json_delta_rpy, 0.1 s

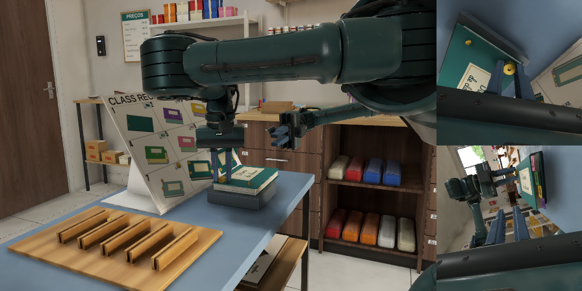R 465 -72 116, -16 98 -12, 2 -12 -99, 14. L 453 161 68, 0 -1 -100, 77 63 -1, 19. Base. Camera -121 743 322, 69 -69 -22, -71 -70 -3

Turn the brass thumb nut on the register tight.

{"left": {"position": {"x": 0.4, "y": -1.8, "z": 0.0}, "rotation": {"roll": -0.3, "pitch": -0.1, "yaw": -0.3}, "grip": 0.12}}
